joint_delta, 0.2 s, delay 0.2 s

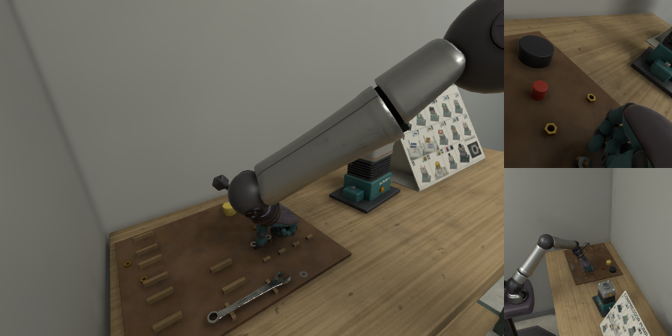R joints -16 46 22 83 -61 67 136, 604 186 13, 18 7 -98, 37 -93 0, 13, tips 17 27 107, 17 67 107, 6 43 74, -10 40 66, -22 39 59. Torso joints 595. Base. Camera 183 429 417, 82 -42 -40, -48 -87 -9

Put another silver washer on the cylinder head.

R500500500500500500500491t500505499i500492500m500500500r500500500l500500500 B500500500
